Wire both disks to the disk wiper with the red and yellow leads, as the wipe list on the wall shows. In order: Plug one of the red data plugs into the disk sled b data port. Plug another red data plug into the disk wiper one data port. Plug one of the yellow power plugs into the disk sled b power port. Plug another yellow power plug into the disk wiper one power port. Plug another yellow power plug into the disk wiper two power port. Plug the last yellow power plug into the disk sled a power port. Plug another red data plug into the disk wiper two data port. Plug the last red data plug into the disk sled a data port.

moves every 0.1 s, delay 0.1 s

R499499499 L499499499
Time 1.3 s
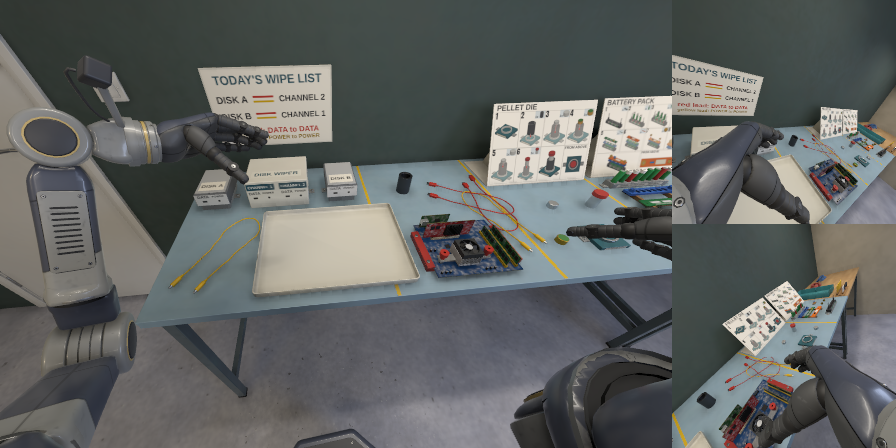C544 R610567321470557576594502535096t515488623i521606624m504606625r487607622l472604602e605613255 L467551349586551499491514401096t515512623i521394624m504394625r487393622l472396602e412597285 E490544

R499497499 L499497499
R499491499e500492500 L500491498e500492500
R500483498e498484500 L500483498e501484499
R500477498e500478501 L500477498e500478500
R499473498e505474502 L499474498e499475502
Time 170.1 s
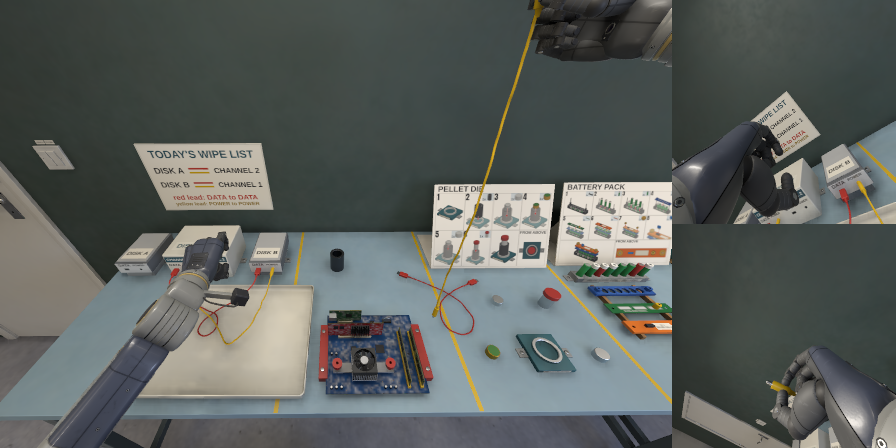C537 R567490357402490517517500599000t518535606i519555608m507545563r490543556l478542551e622556272 L435609360494574567506567426016t517475606i517431607m506457575r490460566l479461560e400617244 E500537

B502546501
B502550500
B502553500
B502557501
B502560501
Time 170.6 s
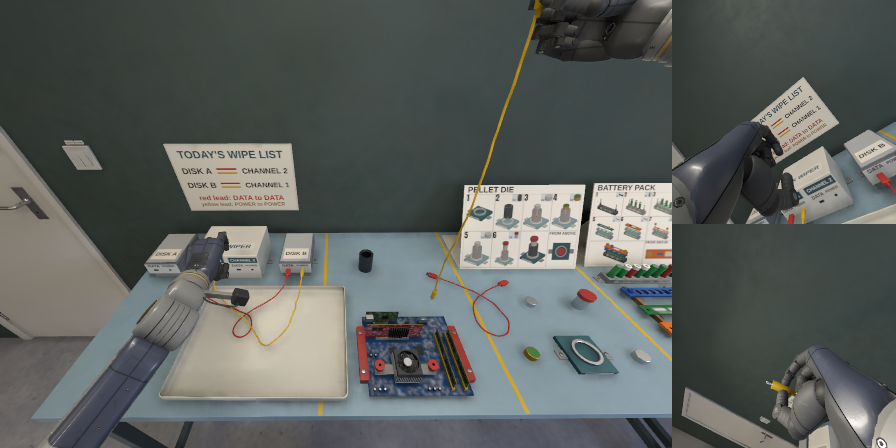C537 R567490357402490517517500599000t518535606i519555608m507545563r490543556l478542551e622556272 L436609360494574567506567426016t517475606i517431607m506457575r490460566l479461560e400617244 E500537

B502562501
B503564501
B503567501
B503568500
B503569501
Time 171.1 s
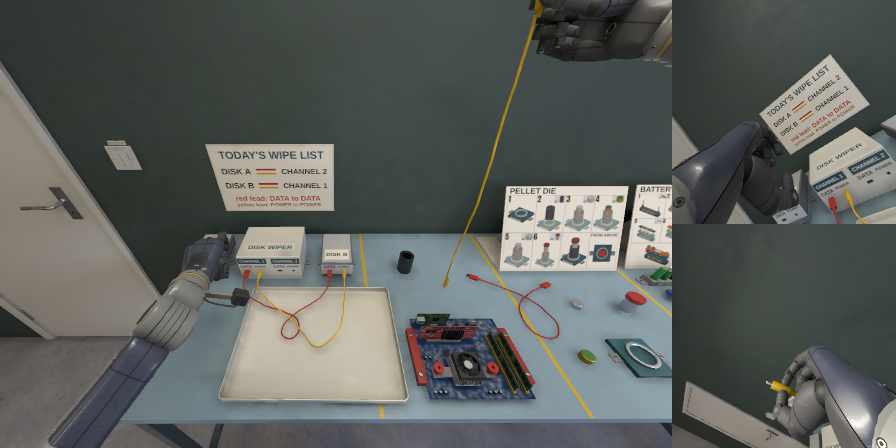C537 R567490356402490517517500599000t518535606i519555608m507545563r490543556l478542551e623556272 L436609360494574567506567426016t517475606i517431607m506457575r490460566l479461560e400617244 E500537

B503570501
B503571501
B502571501
R499499498 B502571501
B503571501
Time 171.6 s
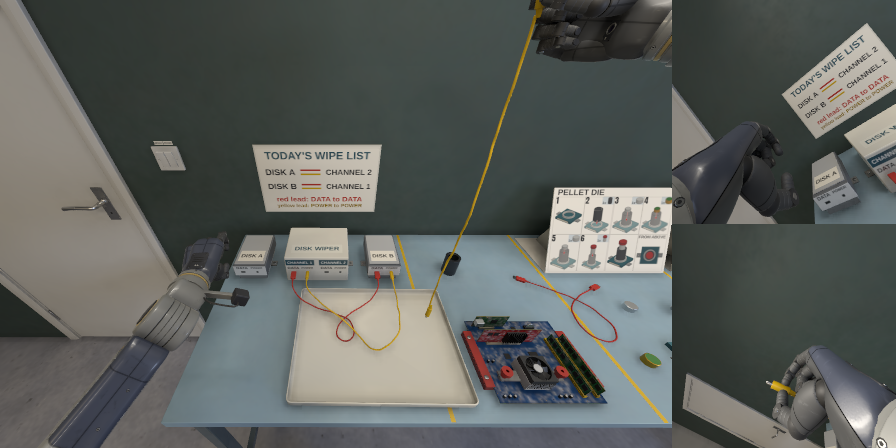C537 R567490356402490517517500599000t518535606i519555608m507545563r490543556l478542551e619556272 L436609360494574567506567426016t517475606i517431607m506457575r490460566l479461560e397617244 E500537

B503570501
Ri501493496 B503568501
B502566500
B502564500
B502562501
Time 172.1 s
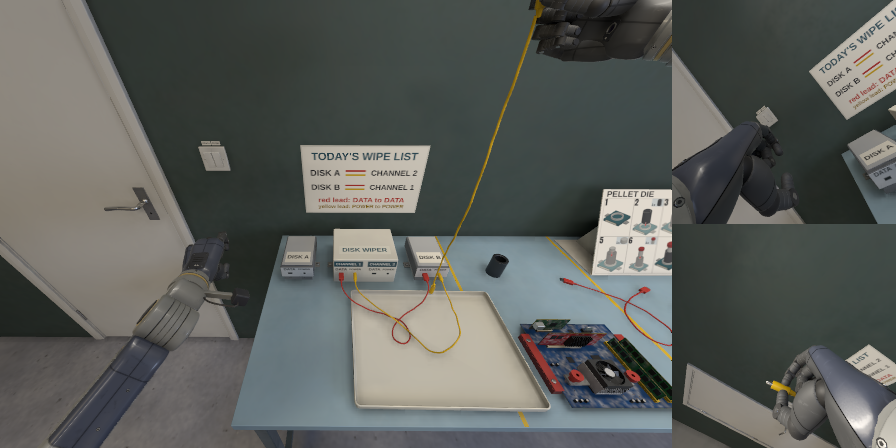C537 R567490356402490517517500599000t518535606i519555608m507545563r490543556l478542551e623556272 L436609360494574567506567426016t517475606i517431607m506457575r490460566l479461560e401617244 E500537

B503559501
B503556501
B502553501
B502549501
B502545500
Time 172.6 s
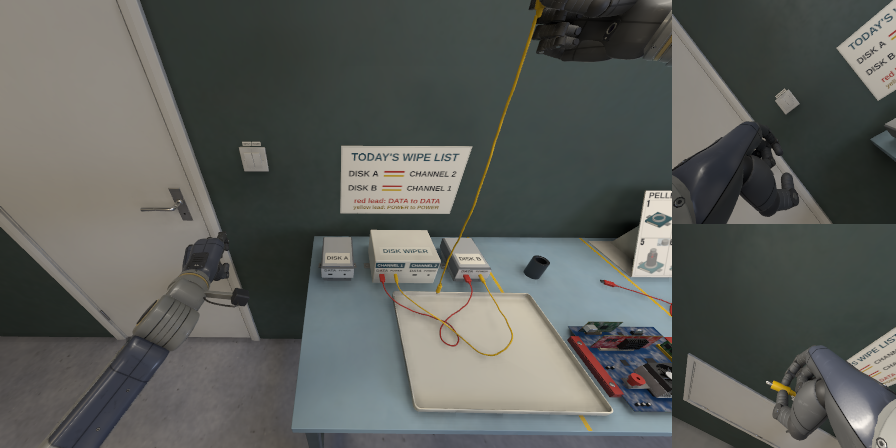C537 R567490356402490517517500599000t518535606i519555608m507545563r490543556l478542551e623556272 L436609360494574567506567426016t517475606i517431607m506457575r490460566l479461560e401617244 E500537

B502541500
B501537500
B501533501
B501528501
B501523500
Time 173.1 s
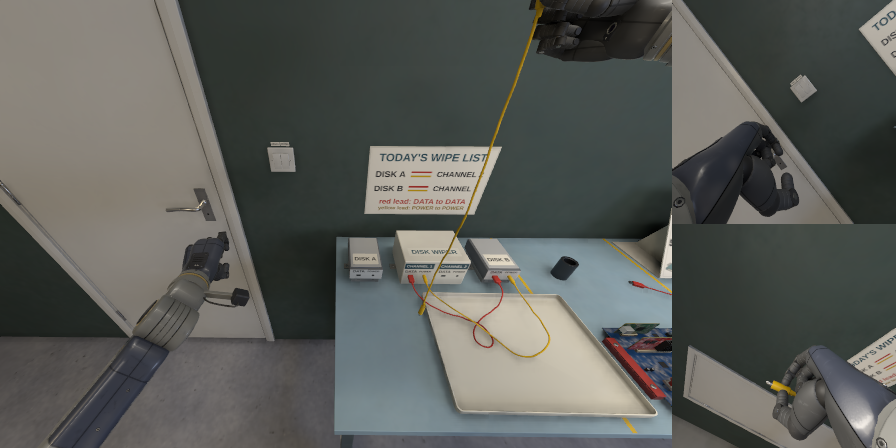C537 R567490356402490517517500599000t518535606i519555608m507545563r490543556l478542551e624556272 L436609360495574567506567426016t517475606i517431607m506457575r490460566l479461560e401617244 E500537

B501518500
B500513500
B500508500
hold
hold
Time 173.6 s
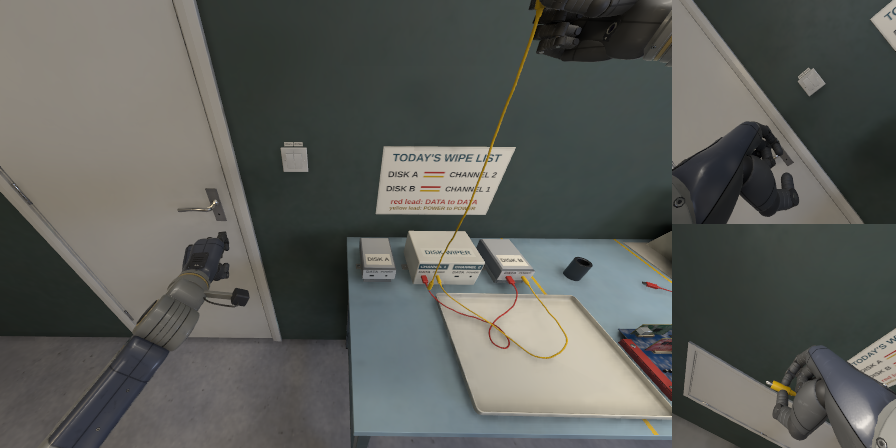C537 R567490356402490517517500599000t518535606i519555608m507545563r490543556l478542551e624556272 L436609360495574567506567426016t517475606i517431607m506457575r490460566l479461560e401617244 E500537

hold
hold
hold
hold
hold
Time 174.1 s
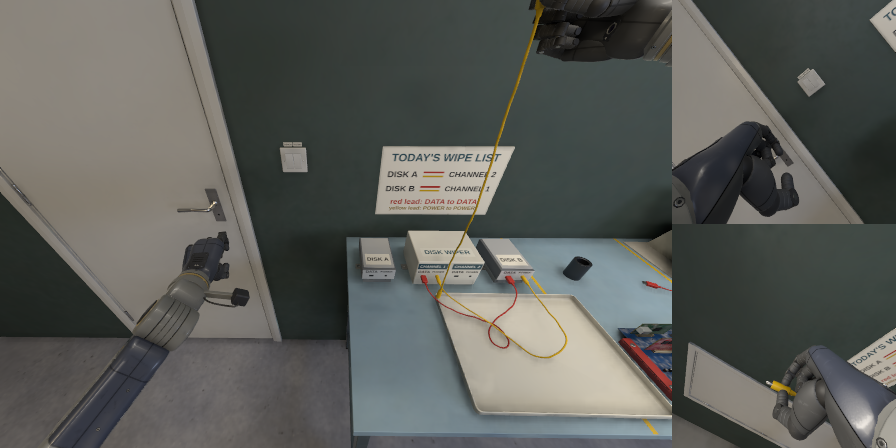C537 R567490356402490517517500599000t518535606i519555608m507545563r490543556l478542551e623556272 L436609360494574567506567426016t517475606i517431607m506457575r490460566l479461560e400617244 E500537

hold
hold
hold
hold
hold
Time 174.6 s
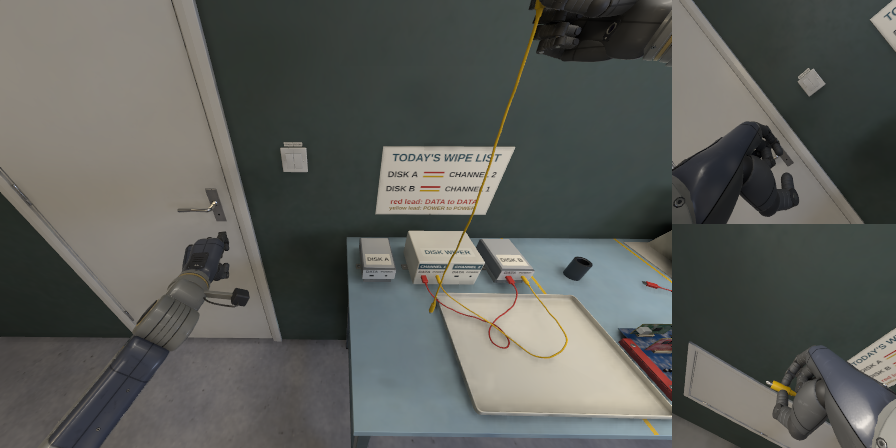C537 R567490356402490517517500599000t518535606i519555608m507545563r490543556l478542551e623556272 L436609360494574567506567426016t517475606i517431607m506457575r490460566l479461560e400618244 E500537

hold
hold
hold
hold
hold
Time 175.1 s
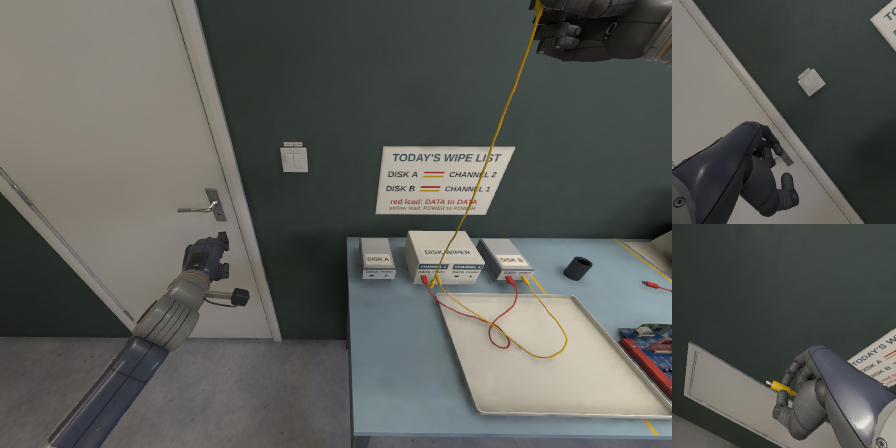C537 R567490356402490517517500599000t518535606i519555608m507545563r490543556l478542551e623556272 L436609360494574567506567426016t517475606i517431607m506457575r490460566l479461560e401617244 E500537

hold
hold
hold
hold
hold
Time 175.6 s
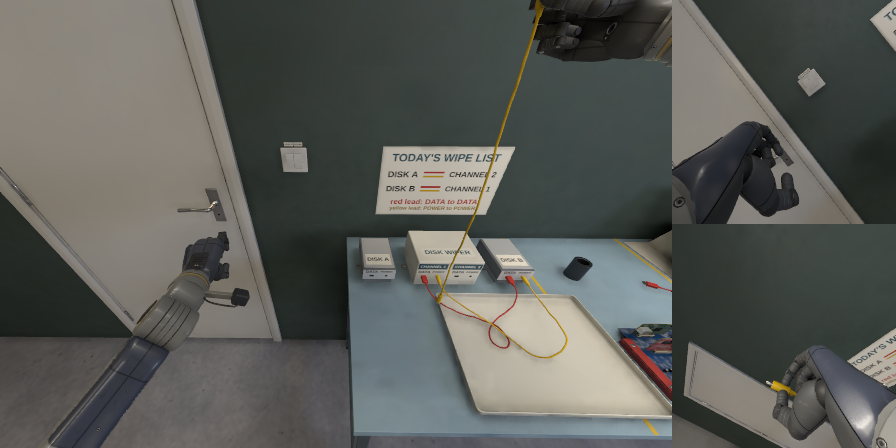C537 R567490356402490517517500599000t518535606i519555608m507545563r490543556l478542551e623556272 L436609360494574567506567426016t517475606i517431607m506457575r490460566l479461560e401617244 E500537

hold
hold
hold
hold
hold
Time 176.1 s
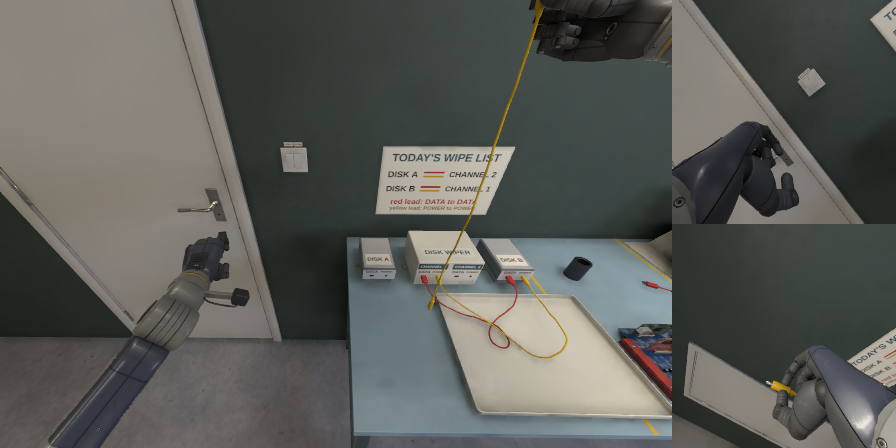C537 R567490356402490517517500599000t518535606i519555608m507545563r490543556l478542551e623556272 L436609360494574567506567426016t517475606i517431607m506457575r490460566l479461560e400617244 E500537

hold
hold
hold
hold
hold
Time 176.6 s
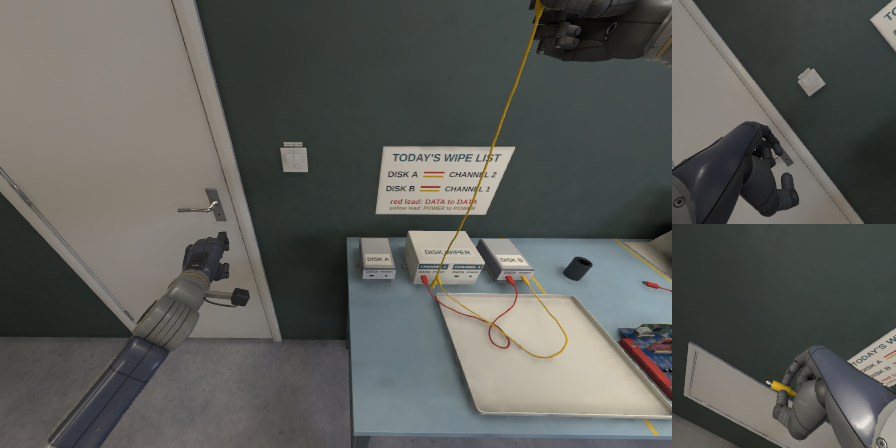C537 R567490356402490517517500599000t518535606i519555608m507545563r490543556l478542551e623556272 L436609360494574567506567426016t517475606i517431607m506457575r490460566l479461560e400617244 E500537

hold
hold
hold
hold
hold
